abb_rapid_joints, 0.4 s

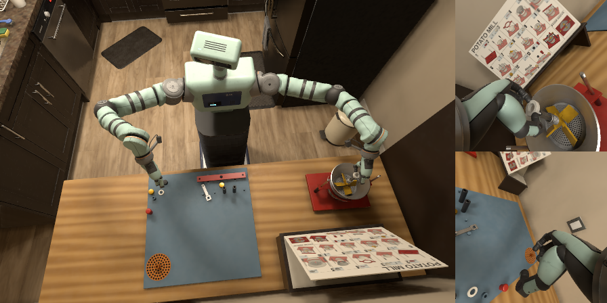R joints 87 88 -49 108 118 -92 45, 508 -293 287, 3 -14 -99, 91 42 -3, 28, tips 13 12 90, 13 67 92, 5 36 62. L joints 58 86 -26 72 113 -87 23, 559 530 232, 0 0 -100, -100 3 0, 13, tips 13 -21 91, 14 -56 92, 5 -38 54. Torso joints 228. Base. Camera 847 -36 1207, -43 3 -90, 10 99 -1
T_ROB_R: MoveAbsJ [86.7,87.5,-49.4,108.0,118.4,-92.0,44.7], vmax, fine, tool0;
T_ROB_R: g_MoveTo 27.6;
T_ROB_R: Set_thumb [12.8,11.6,90.3];
T_ROB_R: Set_index [13.0,67.1,91.6];
T_ROB_R: Set_middle [5.4,36.4,62.1];
T_ROB_L: MoveAbsJ [57.9,86.5,-26.4,71.7,112.9,-86.6,23.3], vmax, fine, tool0;
T_ROB_L: g_MoveTo 13.2;
T_ROB_L: Set_thumb [13.1,-21.1,90.7];
T_ROB_L: Set_index [14.2,-56.2,92.1];
T_ROB_L: Set_middle [5.0,-37.6,54.2];
Set_torso [227.5];
Set_base [0.0,0.0,0.0];

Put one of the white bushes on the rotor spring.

T_ROB_R: g_MoveTo 27.8;
T_ROB_R: Set_thumb [12.4,11.1,90.5];
T_ROB_R: Set_index [12.7,67.1,91.6];
T_ROB_R: Set_middle [5.5,36.6,61.8];
T_ROB_L: MoveAbsJ [56.0,86.9,-26.0,72.3,112.9,-85.0,22.6], vmax, fine, tool0;
T_ROB_L: g_MoveTo 0.0;
T_ROB_L: Set_thumb [12.4,-23.0,89.7];
T_ROB_L: Set_index [15.7,-51.0,89.7];
T_ROB_L: Set_middle [5.0,-37.1,54.8];
